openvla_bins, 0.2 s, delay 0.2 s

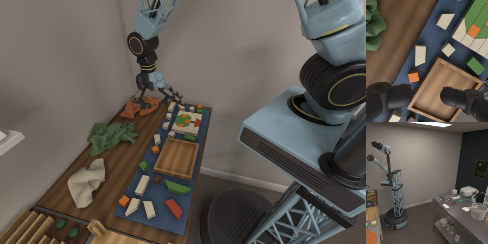R -128 -72 769, 3 74 67, 97 -18 15, 31, tips 0 -28 158, 30 125 157, 0 26 161, -30 125 157. Camera 687, 3 -76 -65

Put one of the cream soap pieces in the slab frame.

128 138 138 128 128 128 52 128 128 128 128 128 128 128 128 128 128 128 128
